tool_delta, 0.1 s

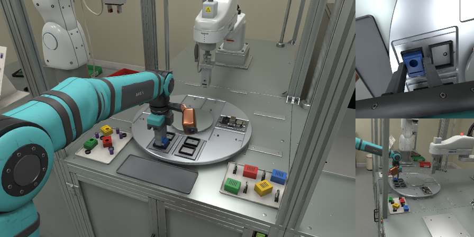R -62 583 772, 0 100 1, 37 -1 93, 33. Base. Camera 647, 0 54 84, 100 0 0

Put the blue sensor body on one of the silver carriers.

R500500504500500500489 B500500500
